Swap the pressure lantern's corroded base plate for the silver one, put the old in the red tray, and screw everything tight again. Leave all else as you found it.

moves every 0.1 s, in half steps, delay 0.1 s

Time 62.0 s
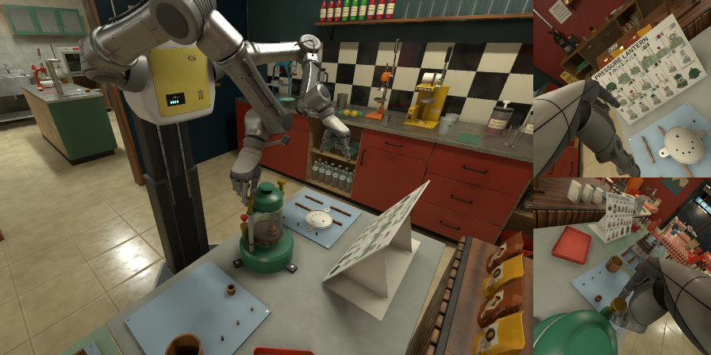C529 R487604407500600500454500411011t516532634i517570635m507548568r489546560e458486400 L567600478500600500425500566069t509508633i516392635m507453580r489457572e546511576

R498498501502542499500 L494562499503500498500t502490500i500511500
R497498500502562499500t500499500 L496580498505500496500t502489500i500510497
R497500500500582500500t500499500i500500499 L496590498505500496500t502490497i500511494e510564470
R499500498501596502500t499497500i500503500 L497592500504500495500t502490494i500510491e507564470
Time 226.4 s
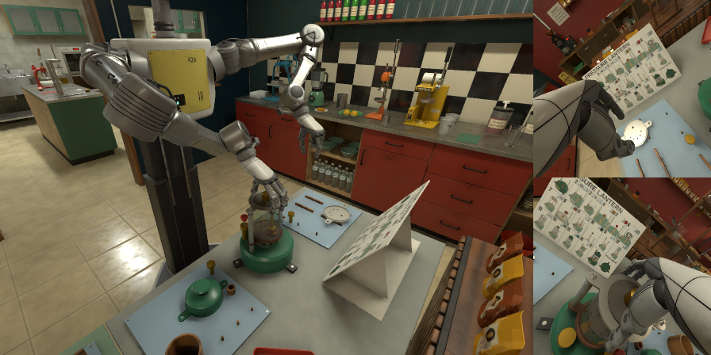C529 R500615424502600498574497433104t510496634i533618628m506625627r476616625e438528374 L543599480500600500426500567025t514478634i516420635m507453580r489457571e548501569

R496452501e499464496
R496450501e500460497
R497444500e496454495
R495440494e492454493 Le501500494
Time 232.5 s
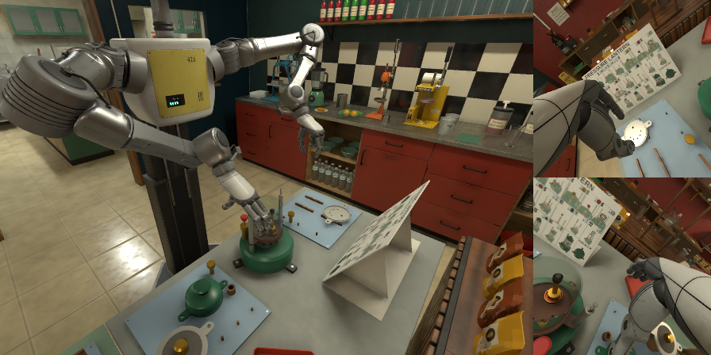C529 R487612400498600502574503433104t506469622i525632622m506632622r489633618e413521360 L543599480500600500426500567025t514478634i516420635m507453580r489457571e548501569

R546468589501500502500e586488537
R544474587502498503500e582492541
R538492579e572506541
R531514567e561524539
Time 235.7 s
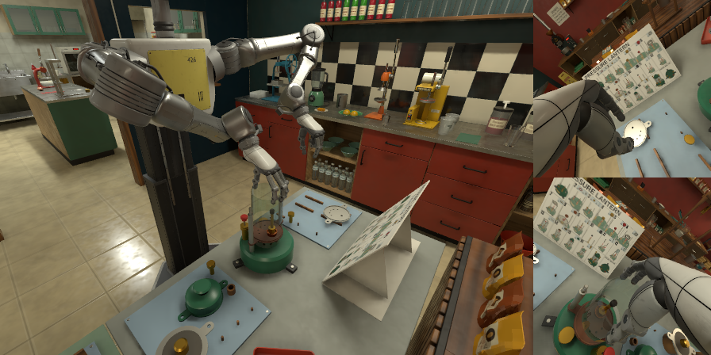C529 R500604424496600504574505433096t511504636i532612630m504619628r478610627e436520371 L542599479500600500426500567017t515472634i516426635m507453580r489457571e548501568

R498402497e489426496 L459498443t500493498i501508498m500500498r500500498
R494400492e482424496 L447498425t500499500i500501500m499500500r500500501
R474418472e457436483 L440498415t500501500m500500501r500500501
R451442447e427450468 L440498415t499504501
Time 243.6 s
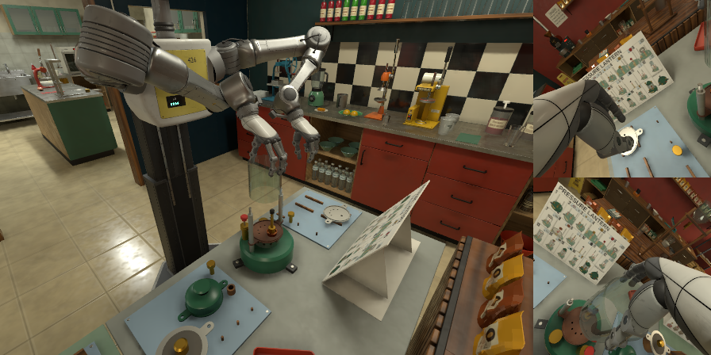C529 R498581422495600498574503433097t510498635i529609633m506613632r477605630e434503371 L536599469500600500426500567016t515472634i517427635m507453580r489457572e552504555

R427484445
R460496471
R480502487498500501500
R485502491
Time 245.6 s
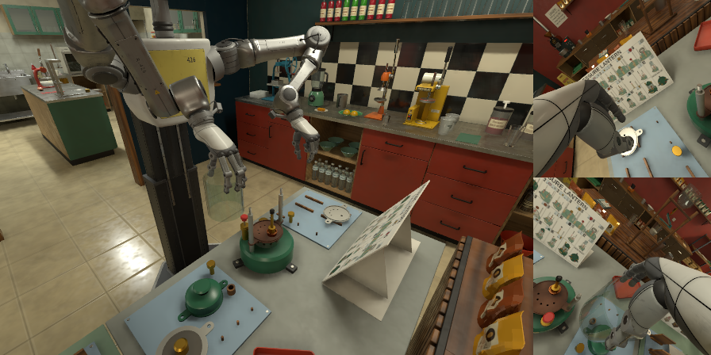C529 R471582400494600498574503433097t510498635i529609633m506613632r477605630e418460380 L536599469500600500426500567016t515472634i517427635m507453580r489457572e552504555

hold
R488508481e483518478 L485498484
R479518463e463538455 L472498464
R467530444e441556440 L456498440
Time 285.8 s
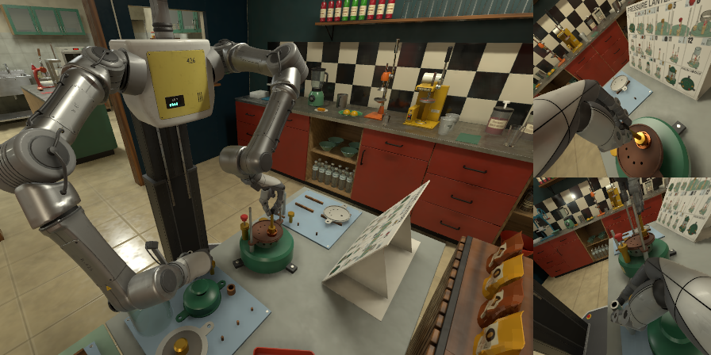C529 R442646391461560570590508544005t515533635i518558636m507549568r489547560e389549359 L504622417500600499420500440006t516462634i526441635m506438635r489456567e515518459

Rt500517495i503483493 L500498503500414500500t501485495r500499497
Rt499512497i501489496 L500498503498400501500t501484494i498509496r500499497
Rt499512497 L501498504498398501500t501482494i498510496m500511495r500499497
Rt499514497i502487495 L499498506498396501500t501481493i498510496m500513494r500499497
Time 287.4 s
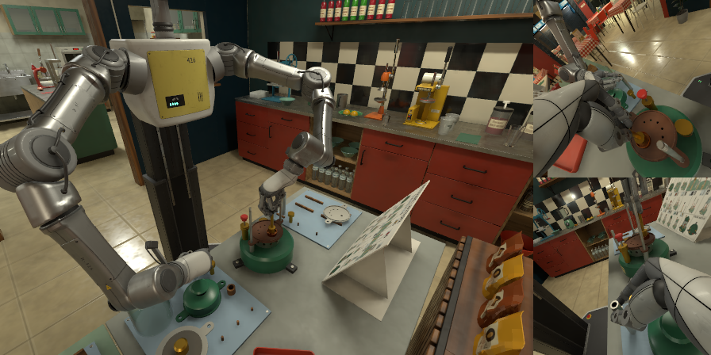C529 R442646391461560570590508544005t515532635i518558636m507549568r489547560e389549359 L504622418501600500584499554004t517461634i526444634m507437636r489454560e546538502

Rt500512497 L500496500498426501500t500480492
Rt499512497 L497498500497440500500t500480492
Rt499512497 L494498499498444501500t500480492
Rt499512497 L493498501500442503500t500480492e418360364
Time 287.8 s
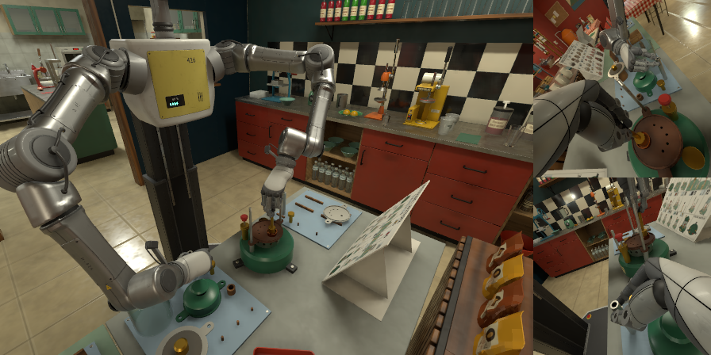C529 R442646391461560570590508544005t515532635i518558636m507549568r489547560e389549359 L504622418500600500543500590004t517461634i526444635m507437636r489454560e548519500

Rt499512497 L496496501500438500500t500479492e407392377
Rt499512497 L502496499500434497500t500479492i499502499m499516492e434446424
Rt499512497 L502496499500424497500t499479492e461484457
Rt499514496i502486494 L503496500499410498500t499478492e476506468
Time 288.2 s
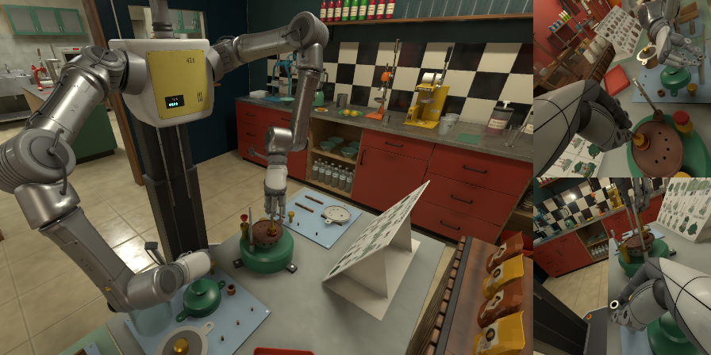C529 R442646391461560570590507544005t515532635i518558636m507549568r489547560e389549359 L503622417498600499496501600004t517462634i525446634m508437636r489454560e532496477

Rt499513496i502487495 L503498500500400497500t499478492e487530477
Rt499512497i502489496 L501500502500396497500t499479492e500560487
Rt499513497 L501502504502396499500t499478491e517590502
Rt499513497 L501504504502396499500t499478491e518618507
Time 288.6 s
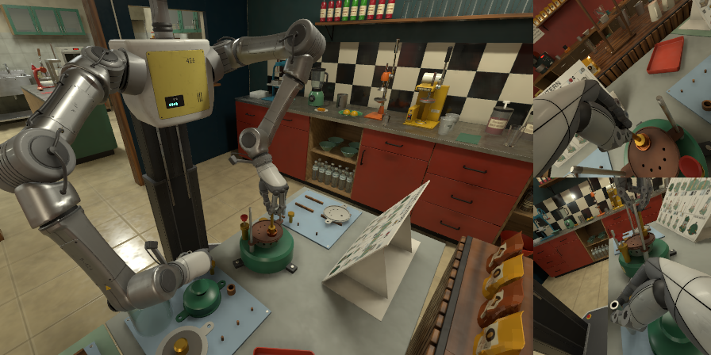C529 R442646391461560570590508544005t515532635i518558636m507549568r489547560e389549359 L504621416499600498428501570004t517462634i525445634m508437636r489454560e530502473

Rt499513497 L499504506502396499500t499478492e502618499
Rt499513497 L499502506502394499500t499479492
Rt499515496i502487495 L499502506502418499500t499479492
Rt500517496i503485494 L498502507502462499500t499478492i500502499
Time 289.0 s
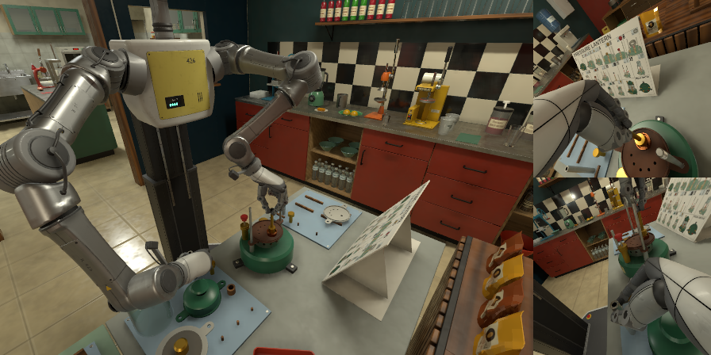C529 R442646391461560570590508544005t515532635i518558636m507549568r489547560e389549359 L504621416500600499400500499004t517461634i525445634m508437636r489454560e531523473

Rt500519495i503483493 Lt499479492
Rt500520494i503481492 Lt499479492
Rt500518495i502483493 Lt499479492
Rt499512497i501489496 Lt499479492m497517491
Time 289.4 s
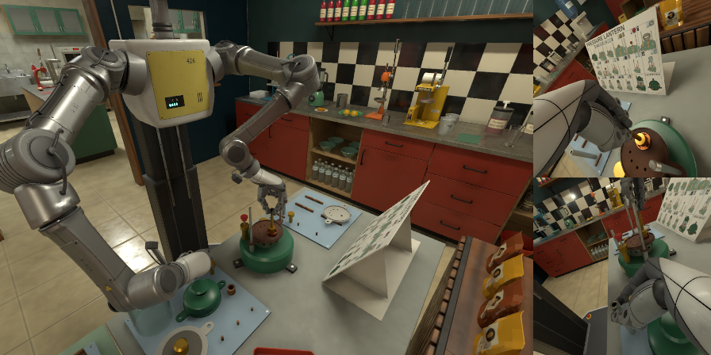C529 R442646391461560570590508544005t516533635i519558636m507549568r489547560e389549359 L504621417501600499401501490004t517461634i526444634m508437636r489454560e529526471

Rt499512497 L499504506t499479492i499502500
Rt499512497 Lt499479492
Rt499513497i501487495 L499504506t498480492i499503499m501514493
Rt499512497i502488496 L499506506t498480492i498505498
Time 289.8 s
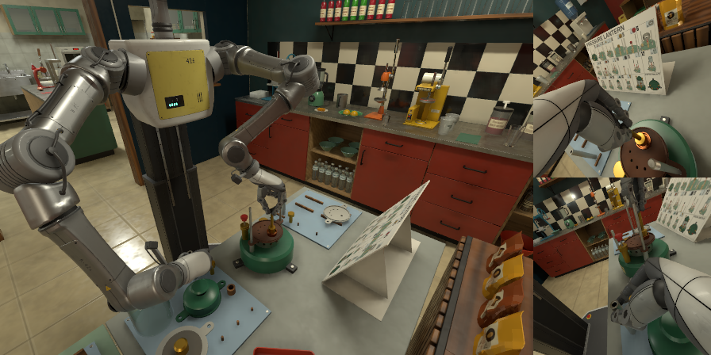C529 R442646391461560570590508544005t516533635i518559636m507549568r489547560e389549359 L504622417501600499400501490003t517460634i526443635m504440635r489454560e529526471

Rt499512497 L499506506t498480492
Rt499512497 L501508504t497480492
Rt499512496 Lt497480492m501513493
Rt499512496i501488495 L499510506t497480492
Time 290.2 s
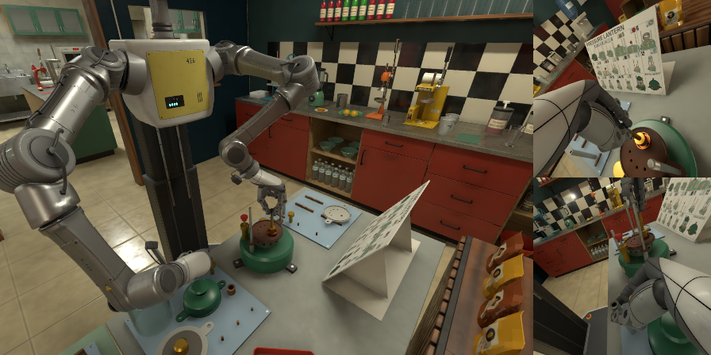C529 R442646391461560570590508544005t515533635i519558636m507549568r489547560e389549359 L504622417501600500401501490003t517461634i525443635m505439635r489454560e529527471

Rt499512497 L499510506500500503500t497480492
Rt499512497 L499512506t497480492
Rt500513497i502489496 L499512506t497480492
Rt500514497 L499512506t497480492i499504498
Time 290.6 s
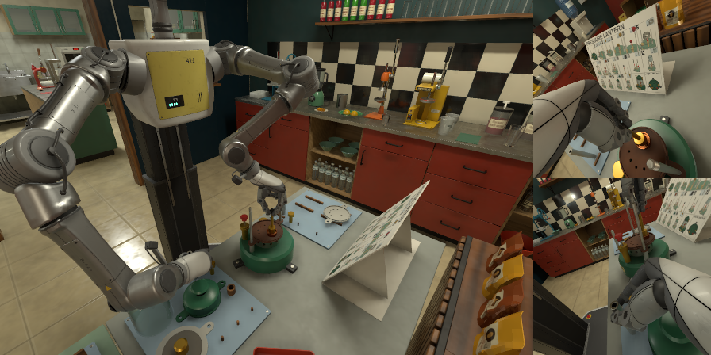C529 R442646391461560570590508544006t515532635i518557635m507549568r489547560e389549359 L504623417501600499401501490004t517461634i526443635m507438634r489454560e529527471

Rt500514497 Lt497479492
Rt500513497 L499514506t497479492m499513494
Rt499513497 Lt496479492
Rt499513497 L501498502500500500500t496479492
Rt499513497 L501498504t496479492
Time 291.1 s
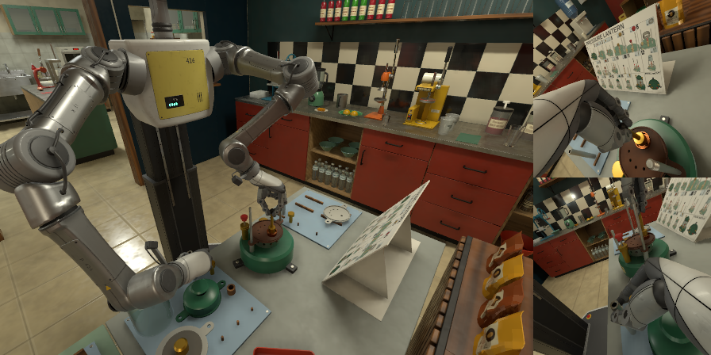C529 R442646391461560570590508544005t515532635i518558636m507549568r489547560e389549359 L504623417501600499401501490004t517461633i526444634m506439634r489454560e529528471

Rt499513497 Lt496479492m500514493
Rt499513497 Lt496479492
Rt499513497 Lt496479492m499514494
Rt499513497 Lt496479492m498513494
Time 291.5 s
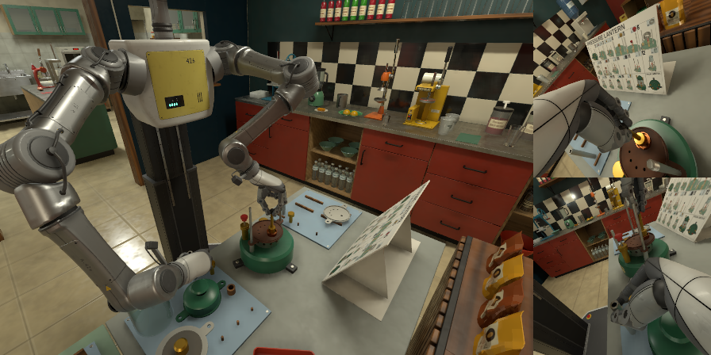C529 R442646391461560570590508544005t515532635i518558636m507549568r489547560e389549359 L504623417501600499401501489005t517462634i526443635m507439634r489454560e529527471

Rt499513497 L500498503500500500500t496478492
Rt499513497 Lt496479492
Rt499513497 Lt496479492
Rt499513497 Lt496479492
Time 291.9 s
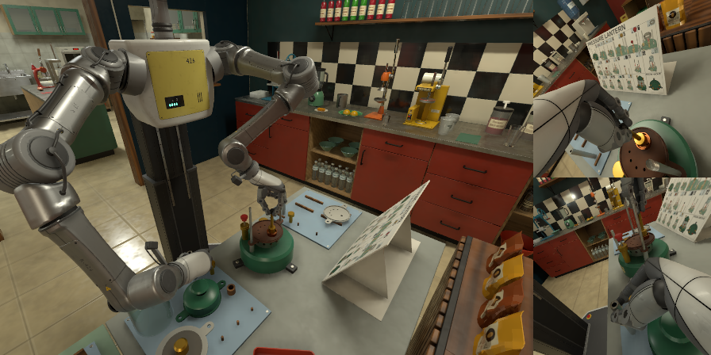C529 R442646391461560570590508544005t515532636i518558636m507549568r489547560e389549359 L504622417502600500401502489004t517461634i526443635m505439634r489454560e528527471

Rt499512497i502489496 Lt496480493
Rt500506498i501495498 L501500504500508503500t498490497i499502499m501506497
Rt500499500i499500500 L501502504500516507500t500500499i500499500m500500501
Ri500501500 L499502506502532506500t500501500m500499500
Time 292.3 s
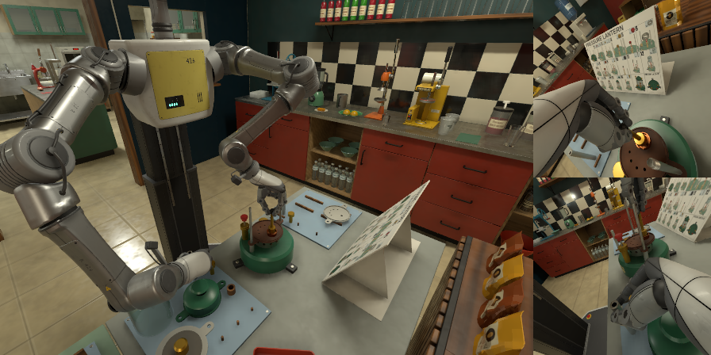C529 R442646391461560570590508544006t515532635i518559636m507549568r489547560e389549359 L504622417501600500400501493005t517462634i526442635m506439635r489454560e529527471

R501496504i500501500 L499502506500552503500e520480520
Rt500499500 L498500504498574501500t500499500i500499500m500499500
Rt500499500i500501500 L498500504498594501500t500500499m500498500e537470545
R500496503t499496499i499506499m500500501r500499501 L498500504498604501500t499504499i500494499m500494500r500501501
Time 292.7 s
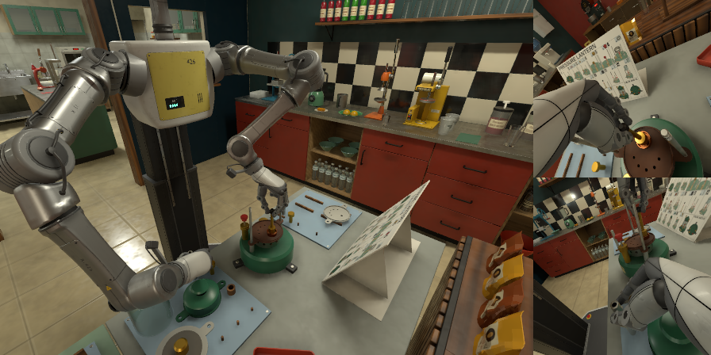C529 R442646391461560570590508544009t515530636i518560636m507549568r489547560e389549359 L504623417500600501411500545010t516465634i527440635m505438635r489454560e535521478

Rt499495499i498511500m500498504r500498505 L498500504498606504500t499508499i500487499m500491500r500502505e544468560
Rt499494499i498513500m500496506r500497507 L498500504498606504500t499508500i499486499m501493500r500503507
R498496501t499495499i499512500m500499505r500497507 L498496504498606504500t499503501i499492501r500502508e536478563
R505488491t500498500i500507500m500500503r500499506 L498496504497606502500t500499501i499499501r500501506
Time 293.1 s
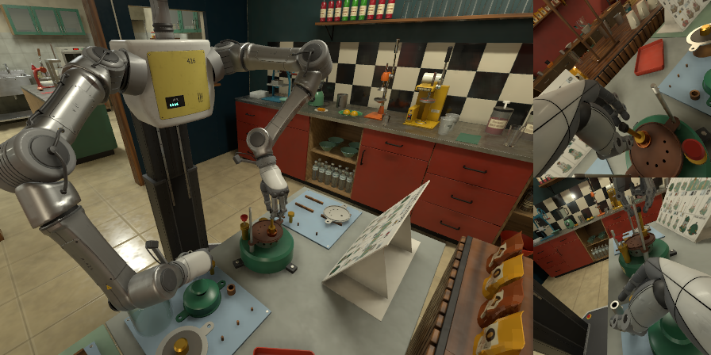C529 R442646391461560570590508544018t514525635i516572636m507546572r489544566e389549359 L504623417500600501459499591028t515472633i526427634m506430635r489456566e541516487

R513478477m500500503 L499498506498608504500m501499500r500500504
R516454472t500502500m500500502r500500503 L500498507498608504500
R514426479m500500502 L502498506498608504500
R507418487495496494500m500500502 L501498504500606503500
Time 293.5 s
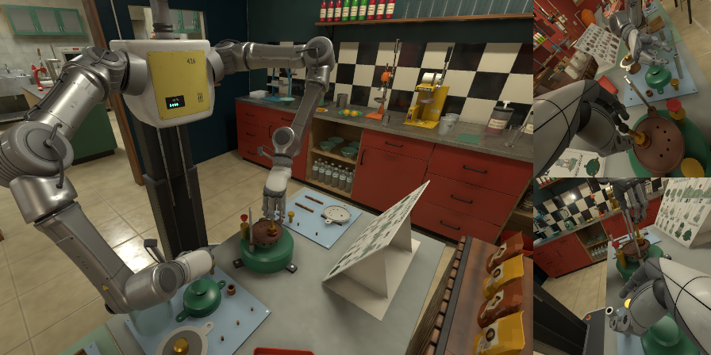C529 R445639386461560570590508544022t514524635i516577636m507546576r489543571e390546358 L504623417500600500537500593026t515470634i525428635m507428635r489457571e546514496

R501426492487488487500m500500502 L501498504500606503500
R500440493484482482500m500500502 L498498504498606501500e478538459
R500452493481480479500m500500502 L500498503498606501500
R500460493481480479500m500500502 L502500503501606502500
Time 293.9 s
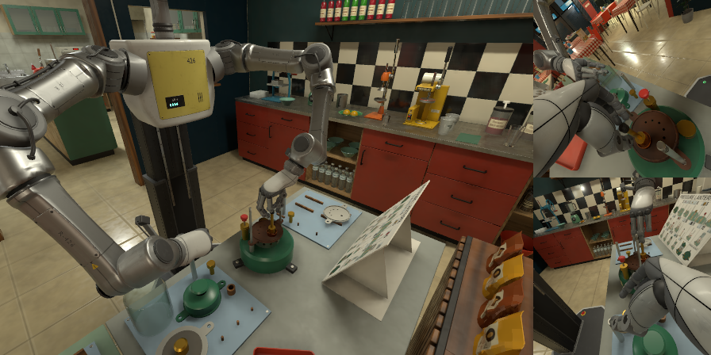C529 R446624383462571559586503552021t514525634i516577636m507546578r489543571e386531355 L505623417500600499592500539026t515470634i525428635m507428635r489457571e544518492

R498462491481480479500m500501502 L501498504501606502500
R498462491480480477500 L500498503500606500500
R498462494480480477500 L498498504502606499500
R498460494481480479500 L498498504502606499500
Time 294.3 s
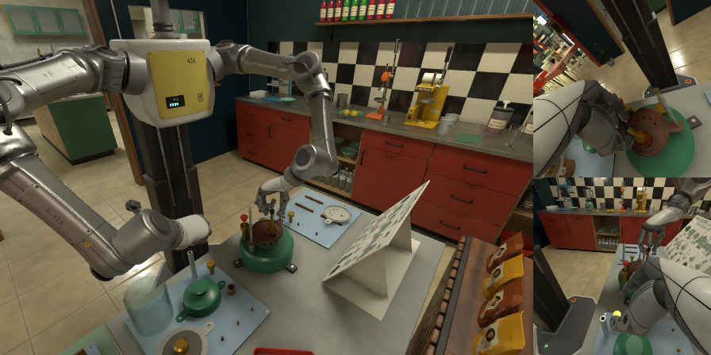C529 R446617380468585541577498564021t514525634i516577636m507547580r489543571e381522354 L505623417498600499592501461026t515470634i525428635m507428635r489457571e534524476

R498460494481480479500 L497496502502606499500e426522431
R500462493480480477500 L498496504500606497500e438518446
R500462493480480477500 L499498506500606497500
R498462494481480479500 L499498506502606499500e449490461
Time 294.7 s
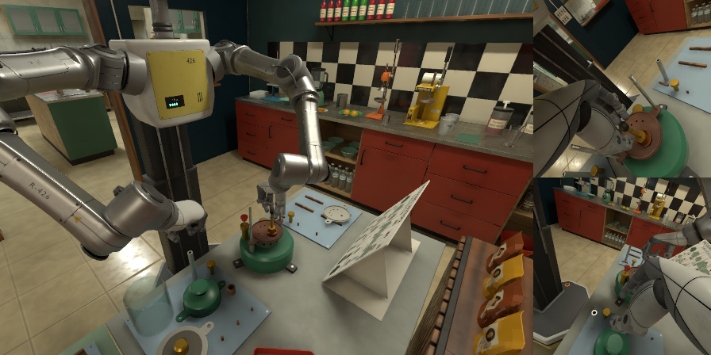C529 R446609377479595523565496576021t514525634i516577636m507547580r489543571e376514354 L505623417498600499537499407026t515470634i525428635m507428635r489457571e521526463

R497462492481480479500 L498496504502606499500e460486468
R497464492481480479500 L498496504500606497500
R498466494481482479500 L499498506500604497500e477466483
R498474497485486484500 L499496506500578497500e491482492
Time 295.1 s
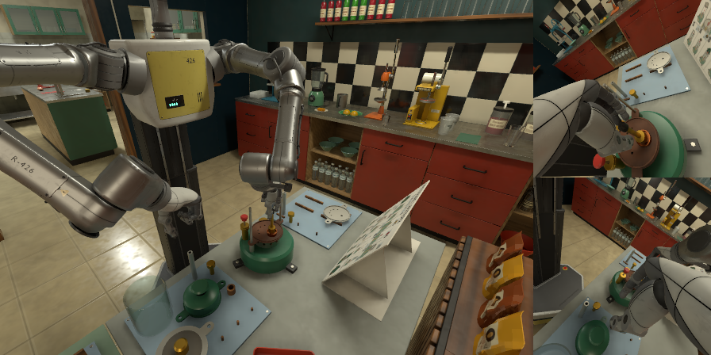C529 R446602374492599507553498585021t514525634i516577636m507547580r489543571e369507355 L504623417498600499460498408026t515470634i525428635m507428635r489457571e513520457

R499482498490490490500 L500496503502536499500
R500488500495494494500
hold
hold
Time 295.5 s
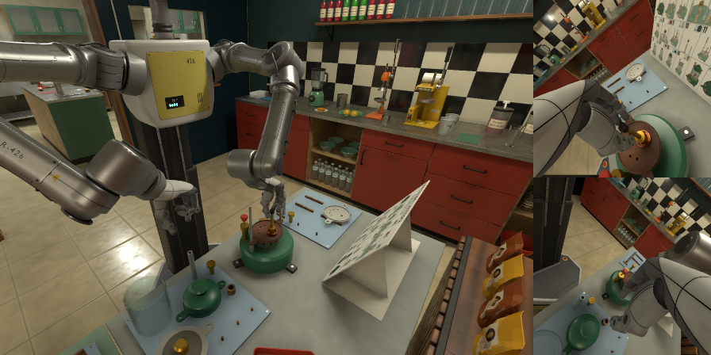C529 R446599373500600500547500588021t514525634i516577636m507547580r489543571e365504356 L504622417498600500438499422026t515470634i525428635m507428635r489457571e512517456

hold
hold
hold
hold
R502498506 L501498504
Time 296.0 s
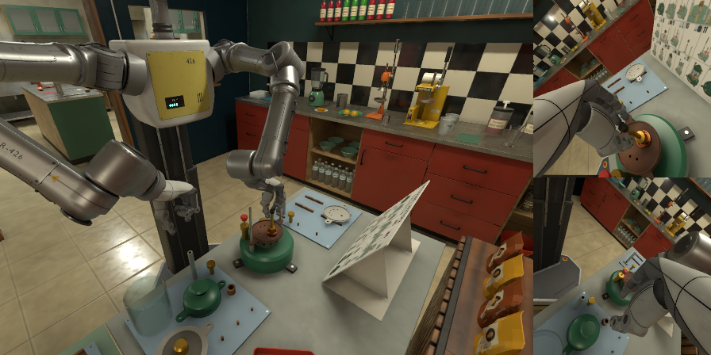C529 R446599373500600500547500588021t514525634i516577636m507547580r489543571e365505356 L504622417498600500438499422026t515470634i525428635m507428635r489457571e512517456

hold
L501498504
R498498504
hold
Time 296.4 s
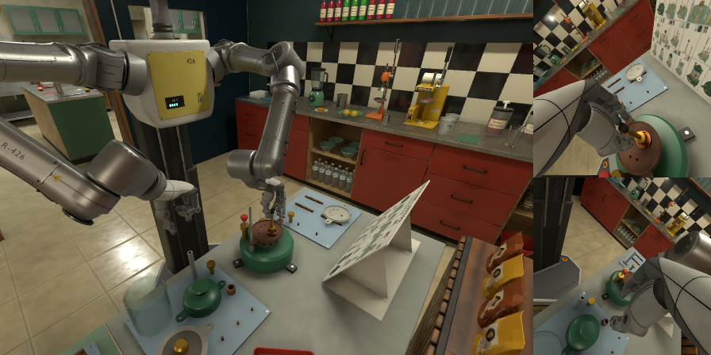C529 R447599373500600500547500588021t514525634i516577636m507547580r489543571e365505356 L504622417498600500438499422026t515470634i525428635m507428635r489457571e512517456

Lt500498500i500501500m500501500
Lt501495500i500504500m500504500
hold
Lt501496500i500504500m500504500
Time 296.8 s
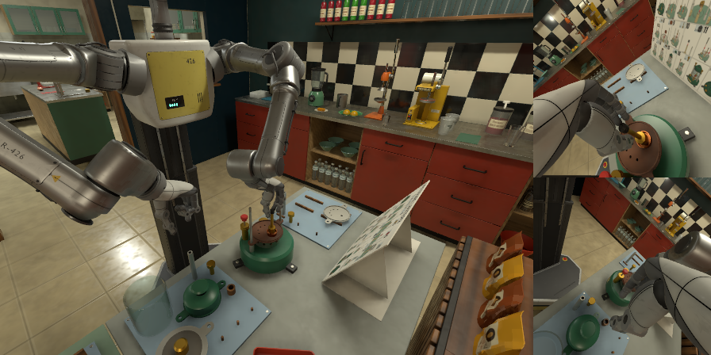C529 R446599373500600500547500588021t514525634i516577636m507547580r489543571e365505356 L504622417498600500438499422023t515469634i525429635m507430635r489457571e512517456

Lt501496500i500504500m500504500
Lt501496500i500504500m500504500
Lt501496500i500504500m500504500
Lt500501500i500504500m500504500
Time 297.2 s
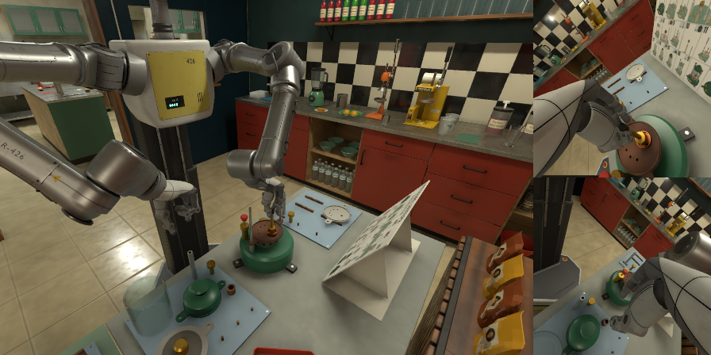C529 R446599373500600500547500588021t514525634i516577636m507547580r489543571e365505356 L504622417498600500438499422013t516464634i526434635m507435635r489457571e512517456

Li500504500m500499500
Li500504500m500499500
Li500505500
Lt500495499i500501500m500502500
